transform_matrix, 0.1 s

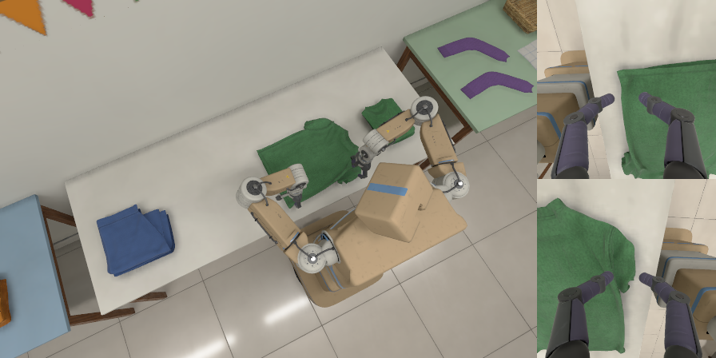R 301 -161 87, 0 0 -100, -100 -1 0, 37, tips 0 -27 146, 0 26 146. L 308 176 87, -1 0 -100, 100 0 -1, 35, tips 0 26 146, 0 -25 146. Base. Camera -10 423 1512, 30 -12 -94, -44 -90 -2
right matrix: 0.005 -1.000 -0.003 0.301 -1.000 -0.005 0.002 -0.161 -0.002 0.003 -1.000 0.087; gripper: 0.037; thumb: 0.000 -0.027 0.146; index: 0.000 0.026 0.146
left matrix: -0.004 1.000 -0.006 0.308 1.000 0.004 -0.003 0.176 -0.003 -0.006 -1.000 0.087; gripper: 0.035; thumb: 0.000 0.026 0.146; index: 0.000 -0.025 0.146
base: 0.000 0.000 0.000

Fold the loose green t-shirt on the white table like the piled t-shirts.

right matrix: 0.005 -1.000 0.000 0.293 -1.000 -0.005 0.003 -0.137 -0.003 0.000 -1.000 0.054; gripper: 0.025; thumb: 0.000 -0.019 0.144; index: 0.000 0.015 0.143
left matrix: 0.005 1.000 0.001 0.306 1.000 -0.005 -0.001 0.182 -0.001 0.001 -1.000 0.054; gripper: 0.021; thumb: 0.000 0.017 0.144; index: 0.000 -0.012 0.143
